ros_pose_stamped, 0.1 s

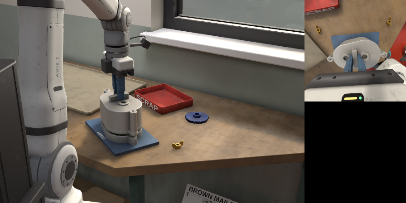R 459 -54 128, 0 -1 -100, -77 -64 0, 14. Camera -571 -336 573, 90 16 -40, 18 -98 0
pose: {position: {x: 0.4586, y: -0.0537, z: 0.1284}, orientation: {x: 0.907, y: -0.422, z: 0.002, w: 0.002}}
gripper: {position: 0.0137}

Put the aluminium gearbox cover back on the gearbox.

pose: {position: {x: 0.4588, y: -0.0536, z: 0.1232}, orientation: {x: 0.907, y: -0.422, z: 0.002, w: 0.003}}
gripper: {position: 0.0002}
